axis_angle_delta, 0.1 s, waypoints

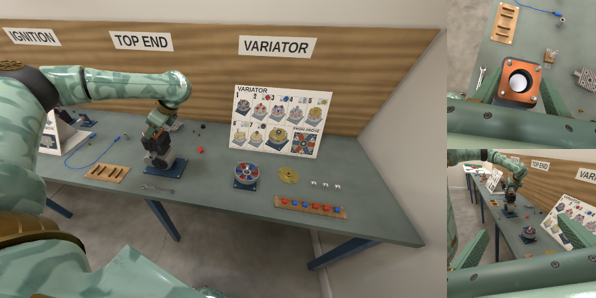R 353 -235 352, 25 96 -12, 91 -19 36, 110. L 451 461 212, -15 59 -79, 97 25 0, 62. Base. Camera 146 35 561, 65 30 -70, 43 -90 0

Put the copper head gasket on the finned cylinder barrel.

right position: 0.0 0.0 0.0
left position: 0.0 0.0 -1.5; rotation: -0.43 0.56 -0.71 0.5; gripper: 5.7
base: 0.0 0.0 0.0
